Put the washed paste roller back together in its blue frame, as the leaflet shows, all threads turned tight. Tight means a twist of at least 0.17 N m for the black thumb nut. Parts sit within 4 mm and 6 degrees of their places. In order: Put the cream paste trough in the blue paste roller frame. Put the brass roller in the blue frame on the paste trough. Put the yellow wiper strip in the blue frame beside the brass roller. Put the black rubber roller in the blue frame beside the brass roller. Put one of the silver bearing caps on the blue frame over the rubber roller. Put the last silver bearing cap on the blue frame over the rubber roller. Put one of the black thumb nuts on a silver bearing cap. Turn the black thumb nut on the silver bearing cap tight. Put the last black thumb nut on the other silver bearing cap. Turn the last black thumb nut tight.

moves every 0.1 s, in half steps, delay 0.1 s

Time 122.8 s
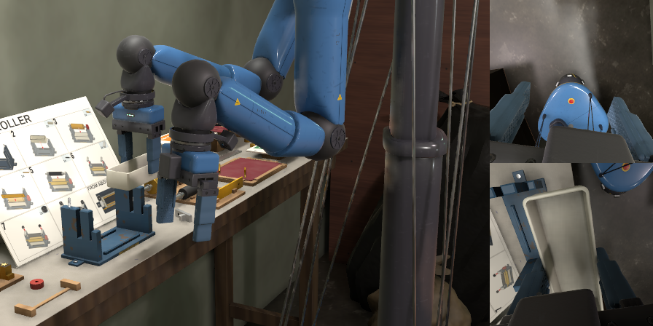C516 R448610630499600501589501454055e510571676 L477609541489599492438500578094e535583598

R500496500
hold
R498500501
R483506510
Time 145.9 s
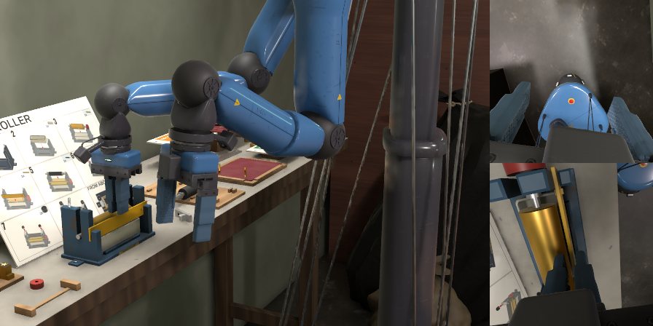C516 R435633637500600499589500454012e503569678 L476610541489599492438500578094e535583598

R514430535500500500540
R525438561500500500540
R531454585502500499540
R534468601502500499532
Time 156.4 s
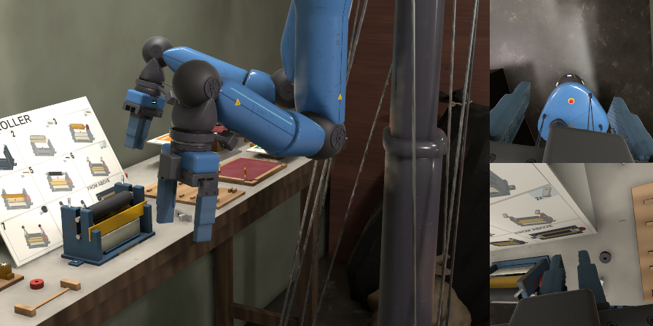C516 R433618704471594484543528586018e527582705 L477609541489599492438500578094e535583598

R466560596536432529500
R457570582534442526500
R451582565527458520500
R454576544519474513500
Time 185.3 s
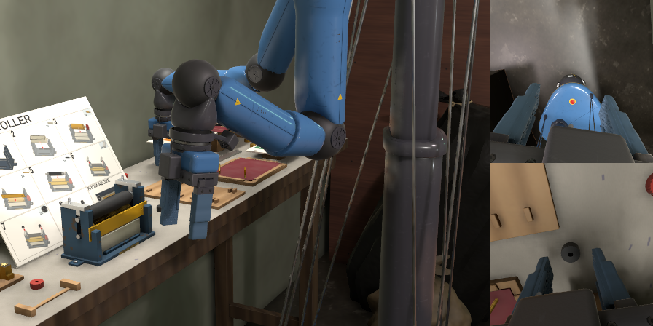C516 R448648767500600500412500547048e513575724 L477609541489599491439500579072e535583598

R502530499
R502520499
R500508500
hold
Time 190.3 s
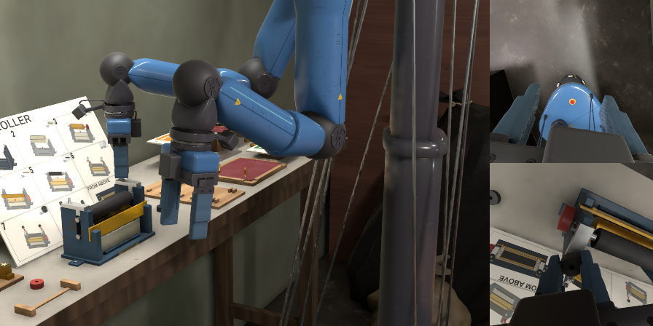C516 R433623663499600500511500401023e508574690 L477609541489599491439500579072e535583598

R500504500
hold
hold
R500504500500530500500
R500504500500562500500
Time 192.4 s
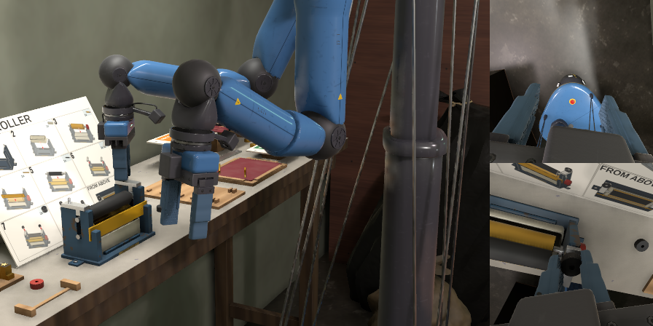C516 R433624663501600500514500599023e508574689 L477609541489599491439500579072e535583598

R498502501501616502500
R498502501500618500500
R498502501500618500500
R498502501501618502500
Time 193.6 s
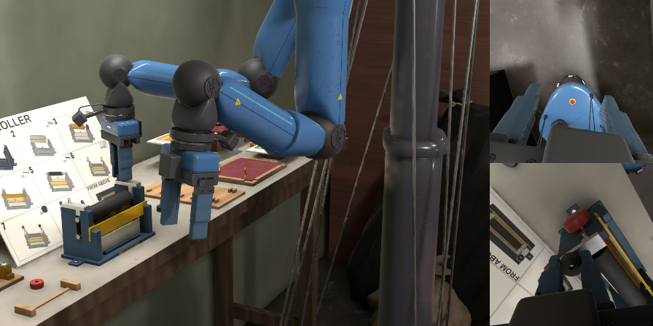C516 R433624663500600499554499416023e508574690 L477609541489599491439500579072e535583598

hold
hold
R500502500500500500513
hold
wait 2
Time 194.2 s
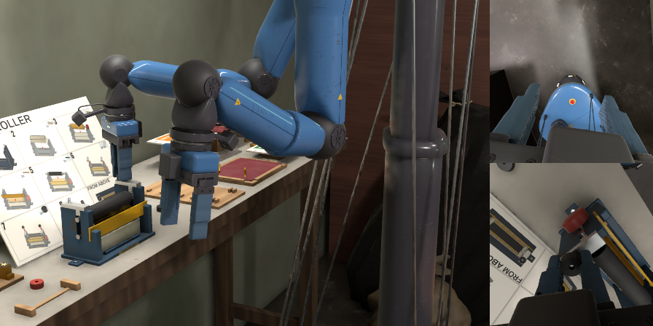C516 R433624663500600499552500415023e508574690 L477609541489599491439500579072e535583598

hold
hold
R500498500500484500500
R500498500500456500500
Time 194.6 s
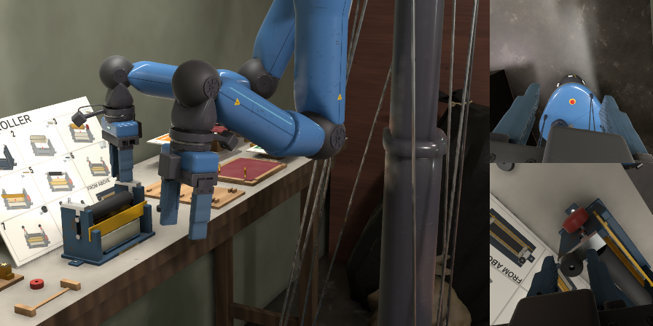C516 R433624663500600499554500416036e508574690 L476609541489599491439500579072e535583598

R500498500500426500500
R500500500500402500500
R500500500500390500500
R500500500500386500500
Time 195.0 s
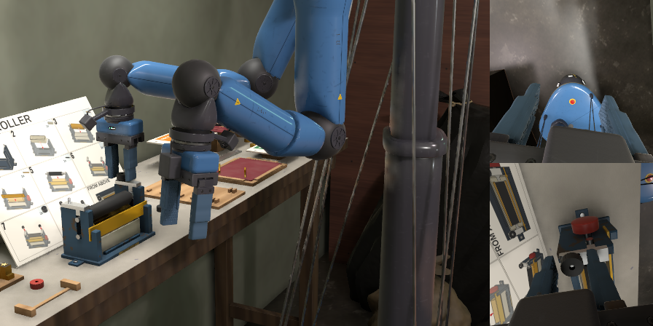C516 R433624663500600500593500462036e508574690 L477609541489599491439500579072e535583598

R500500500500384500500
R500500500500384500500
R500498500500384500500
R500498500500386500500
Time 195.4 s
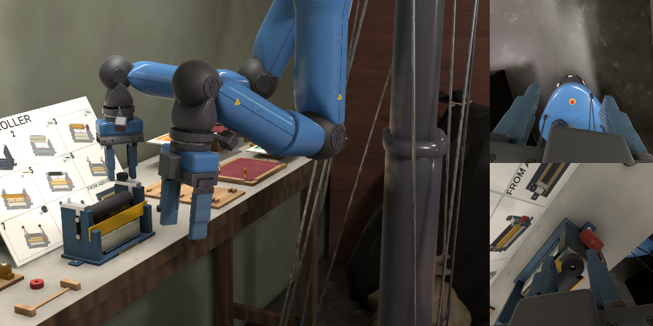C516 R433624663500600500588500548036e508574690 L477609541489599491439500579072e535583598

R500500500500386500500
R501500502500384500500
R503500501502384499500
R502500499502386499500
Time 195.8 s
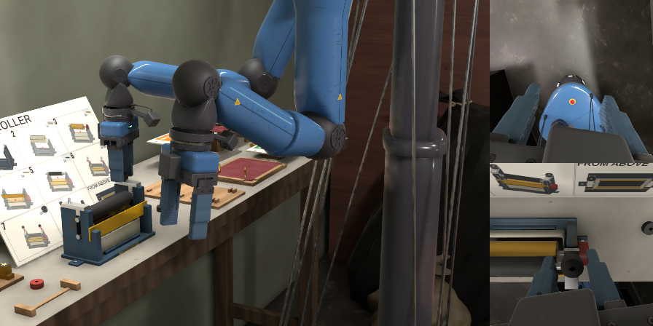C516 R433624663500600500519500598036e508574690 L477609541489599491439500579072e535583598

R500500500500384500500
R500498500499384498500
R500500500500384500500
R500500500500384500500
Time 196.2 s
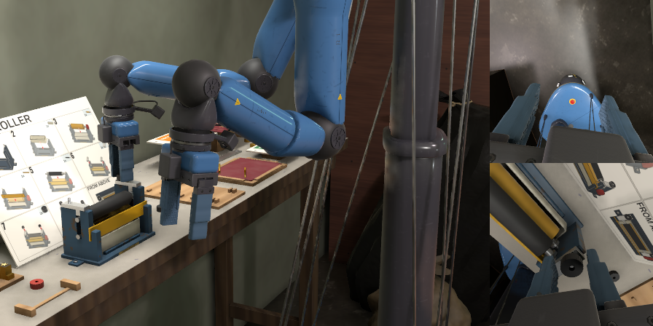C516 R433624663500600500436500577036e508574690 L477609541489599491439500579072e535583598

R500500500500386500500
R500498500500386500500
R500500500500384500500
R500500500500384500500
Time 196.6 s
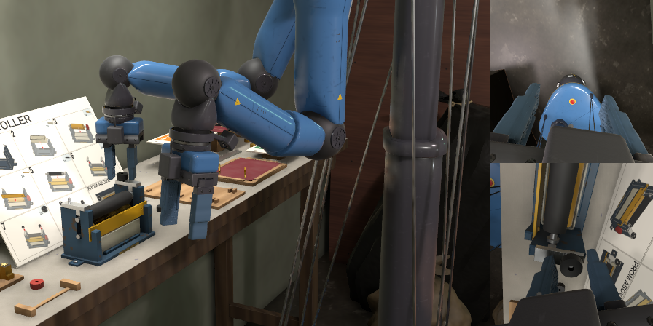C516 R433624663500600500400500499036e508574690 L477609541489599491439500579072e535583598

R500500500500384500500
R500498500500386500500
R500498500500386500500
R500500500500384500500
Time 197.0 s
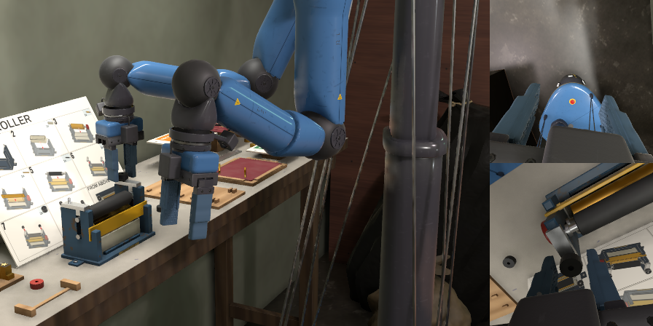C516 R433624663500600500438500422036e508574690 L477609541489599491439500579072e535583598

R500500500500394500500
R500500500500414500500
R500500500500444500482
R500500500500476500500
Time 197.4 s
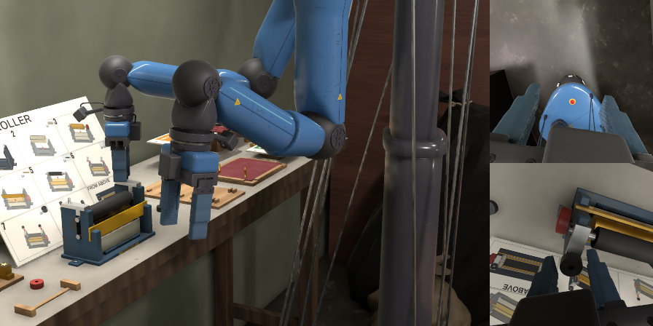C516 R433624663500600500505500400036e508574690 L477609541489599491439500579072e535583598

R501498502500494500500
hold
R502500499
hold
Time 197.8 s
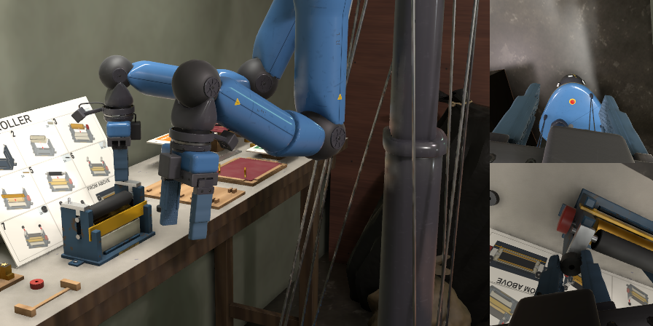C516 R433624663500600500511500401024e508574690 L477609541489599491439500579072e535583598

R502500499500516500500
R500500500500544500493
R500500500500574500500
R502500499501598502504
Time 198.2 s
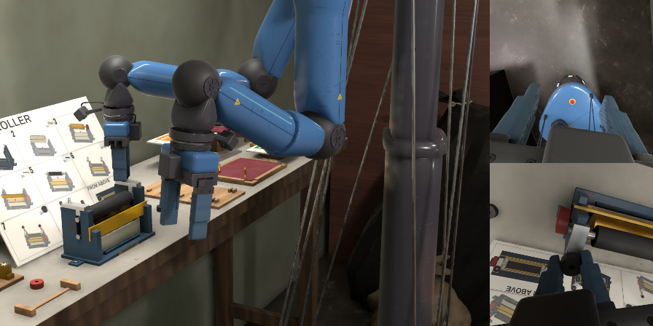C516 R433624663500600500488500401024e508574690 L477609541489599491439500579072e535583598

R502500499501610502500
R502500499498614501500
R502500499498616501500
R499500498500616500500
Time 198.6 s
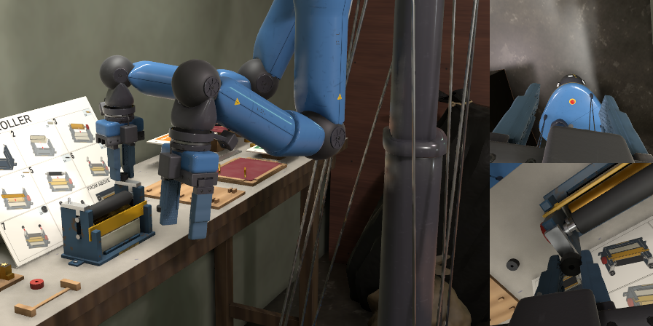C516 R433624663499600500418500443024e508574690 L476609541489599491439500579072e535583598

R499498498500616500500
R499498498500616500500
R499498498500616500500
R499498498500614500500
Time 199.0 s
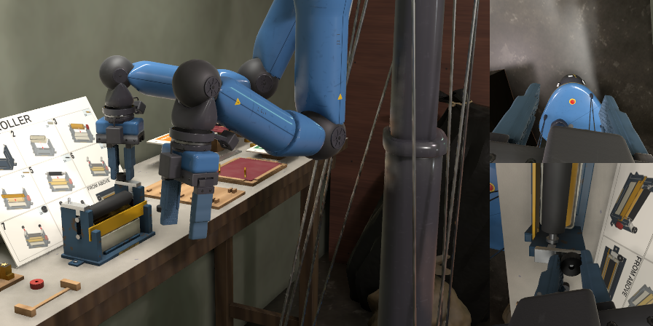C516 R433624663500600501404500528024e508574690 L477609541489599491439500579072e535583598

R499498498499614503500
R497498499499616503500
R497498499500616500500
R497498499500616500500
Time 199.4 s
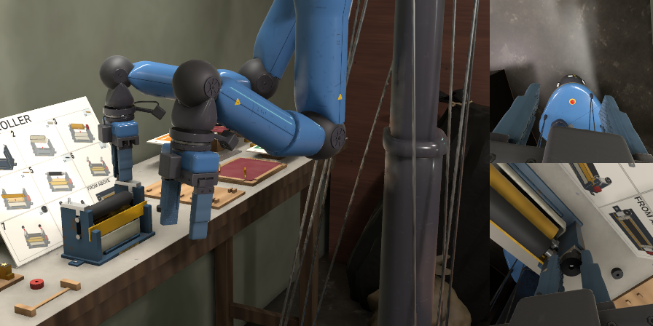C516 R433624663500600500460500592024e508574690 L477609541489599491439500579072e535583598

R497498499501616502500
R497498499501616502500
R497498499501616502500
R498496501501616502500
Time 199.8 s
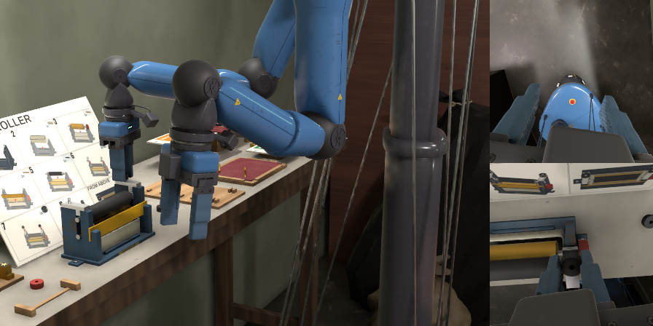C516 R433624663501600500546499589024e508574689 L477609541489599491439500579072e535583598

R498496501501616502500
R498496501501616502500
R498496501501616502500
R498496501501616502500
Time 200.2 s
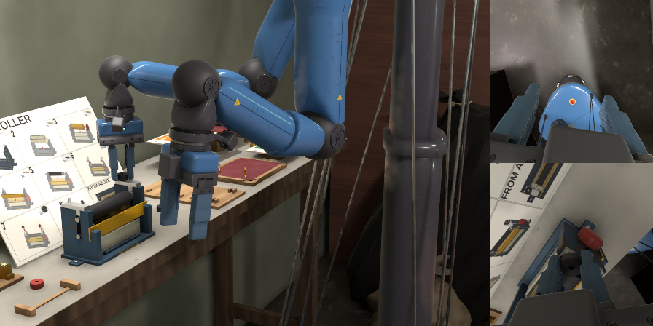C516 R433624663501600500598499520024e508574690 L477609541489599491439500579072e535583598

R498496501500614500500
R498496501500614500500
R498496501501606502500
R500496500501586502500
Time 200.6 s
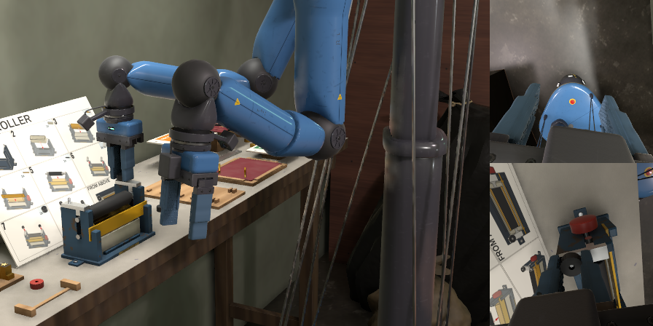C516 R433624663501600500579499438024e508574690 L477609541489599491439500579072e535583598

R500496500501558502500
R500496500500526500500
hold
hold
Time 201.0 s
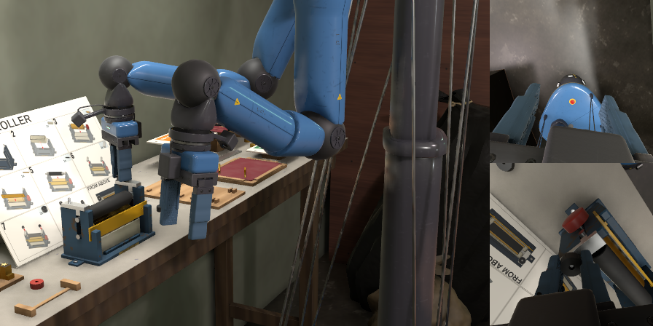C516 R433624663500600500552500415024e508574690 L476609541489599491439500579072e535583598

R500496500500500500512
hold
hold
hold
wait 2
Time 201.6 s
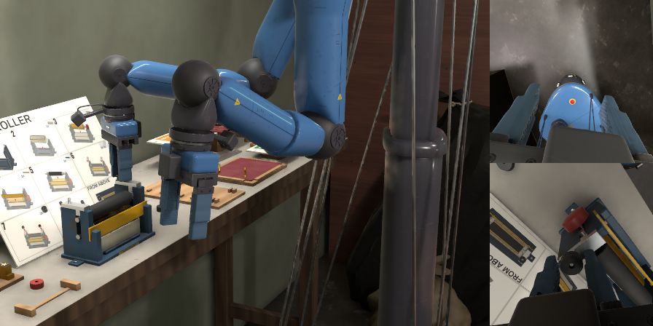C516 R433624663500600500552500415036e508574690 L477609541489599491439500579072e535583598

R503500501500494500500
R501500502500470500500
R500500500500442500500
R500500500500414500500
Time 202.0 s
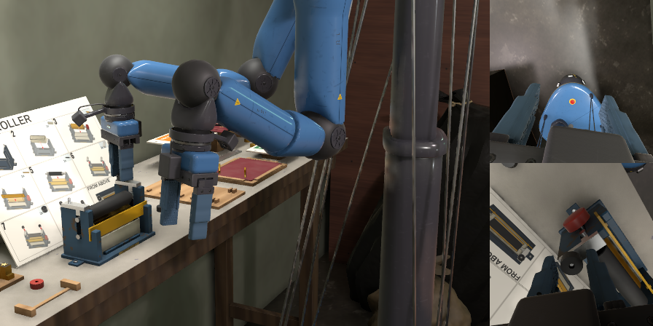C516 R433624663500600500560500420036e508574690 L477609541489599491439500579072e535583598

R502500499500394500500
R502500499500386500500
R500500500500384500500
R501500502500384500500
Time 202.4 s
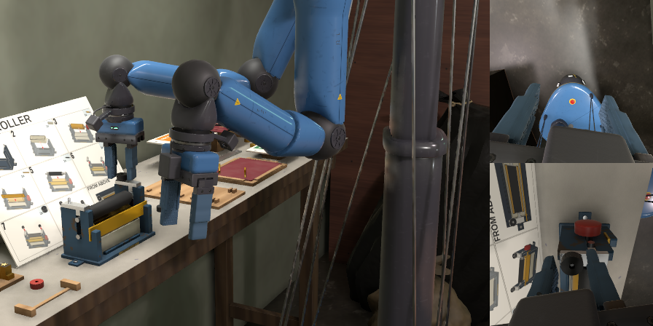C516 R433624663500600500599500483036e508574690 L477609541489599491439500579072e535583598

R501498502500386500500
R500498500499384498500
R500500500499384498500
R500500500500384500500
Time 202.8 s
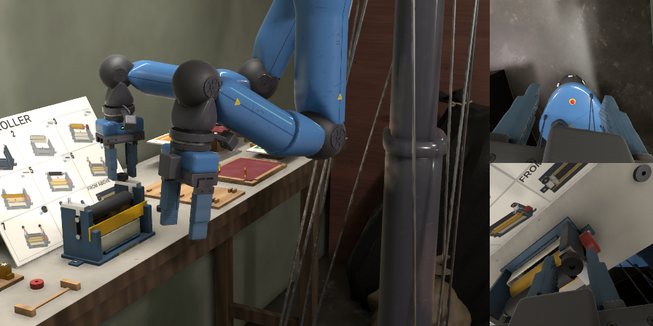C516 R433624663500600500575500566036e508574690 L477609541489599491439500579072e535583598

R500500500500384500500
R500500500500384500500
R500498500500386500500
R500498500500386500500
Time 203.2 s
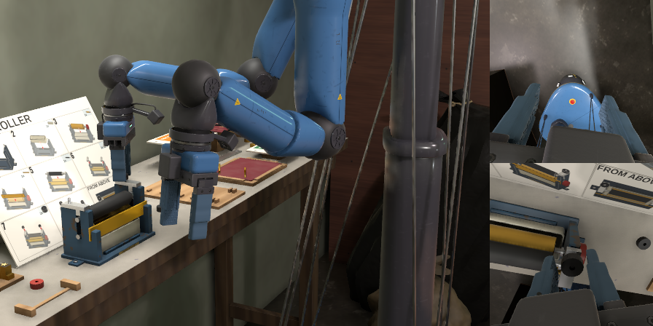C516 R433624663500600500496500600036e508574690 L477609541489599491439500579072e535583598

R500500500500384500500
R500500500500384500500
R500500500500386500500
R500500500500384500500
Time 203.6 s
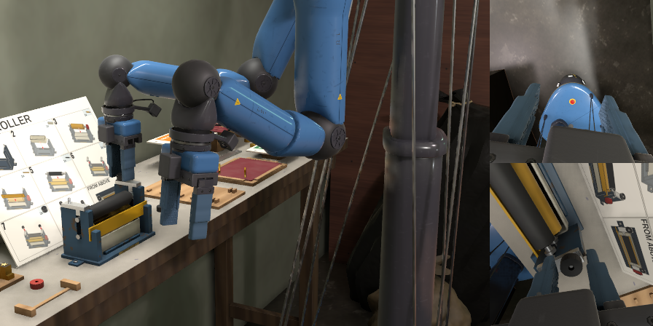C516 R433624663500600500420500561036e508574690 L477609541489599491439500579072e535583598

R502500499500384500500
R502498499500384500500
R501498502500384500500
R501500502500386500500
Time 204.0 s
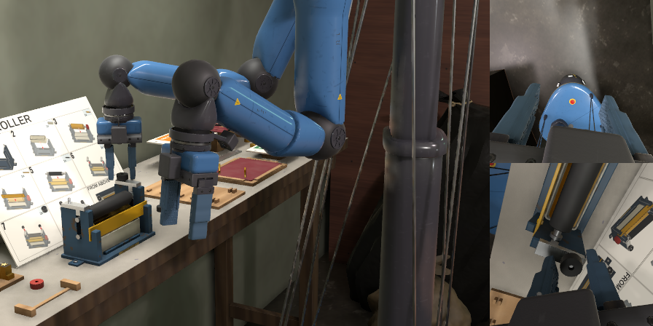C516 R433624663500600500403500477036e508574690 L477609541489599491439500579072e535583598

R500500500500386500500
R500500500500384500500
R500500500500388500500
R500500500500404500500
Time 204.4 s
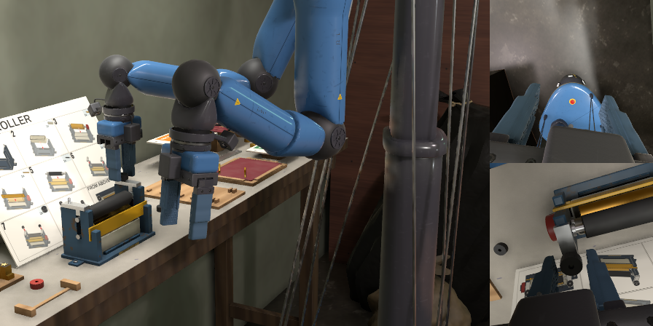C516 R433624663500600500456500410036e508574690 L477609541489599491439500579072e535583598

R500498500500426500482
R500498500500458500500
hold
hold
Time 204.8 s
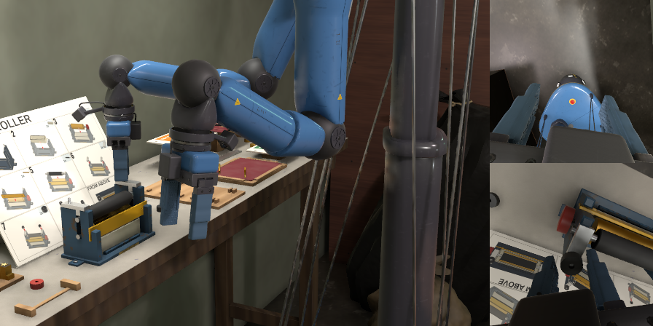C516 R433624663500600500511500401036e508574690 L477609541489599491439500579072e535583598

hold
hold
R500500500498506501500
R500500500498530501493
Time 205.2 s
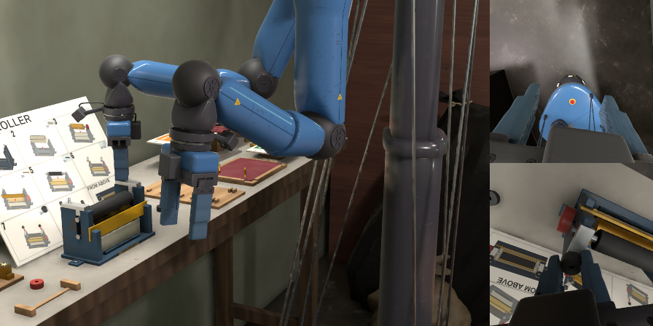C516 R433624663500600500511500401024e508574690 L477609541489599491439500579072e535583598

R500500500500558500500
R500500500500586500500
R500500500500606500500
R500500500500614500500
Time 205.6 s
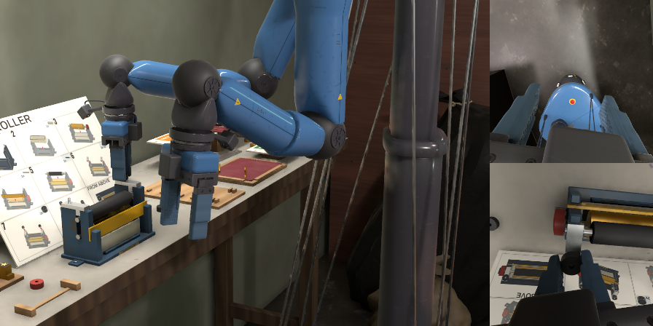C516 R433624663500600500470500405024e508574690 L477609541489599491439500579072e535583598

R500500500500616500500
R500500500500616500500
R499500498500614500500
R499500498500616500500
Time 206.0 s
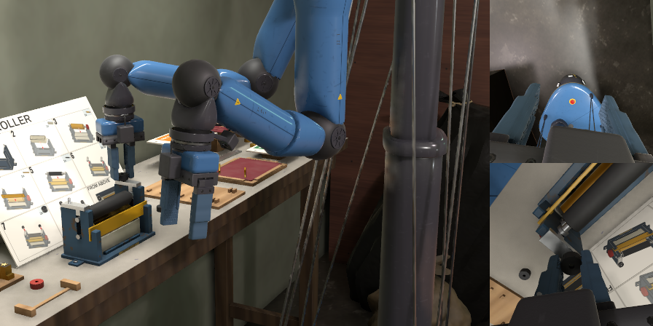C516 R433624663500600500407500463024e508574690 L477609541489599491439500579072e535583598

R499500498500616500500
R499500498500616500500
R499500498500616500500
R499500498500616500500
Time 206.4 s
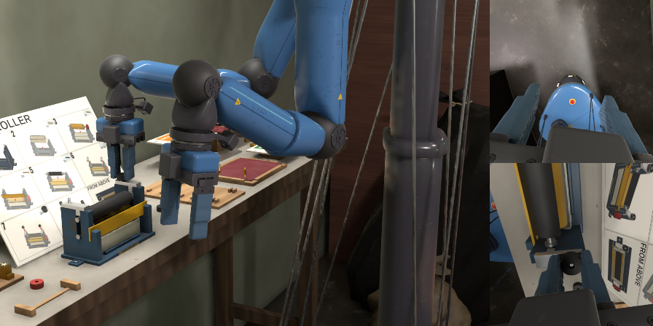C516 R433624663500600500412500548024e508574690 L477609541489599491439500579072e535583598

R497500499501614502500
R497500499501614502500
R497500499500616500500
R497500499500616500500
